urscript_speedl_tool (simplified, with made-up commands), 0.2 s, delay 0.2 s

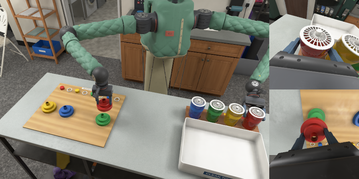R -174 830 793, 0 100 0, -100 0 3, 65. L 712 871 720, -24 34 -91, -97 0 25, 92. Base. Camera 987, 1 67 74, 100 -1 0

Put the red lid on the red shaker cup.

right: speedl(in_tool([0.024, -0.227, -0.027, 0.03, 0.00, -0.23]), a=5)
right: rq_move(127)
left: speedl(in_tool([0.000, 0.000, 0.000, 0.00, 0.00, 0.00]), a=5)
left: rq_move(42)
set_base([0.000, 0.000, 0.00])
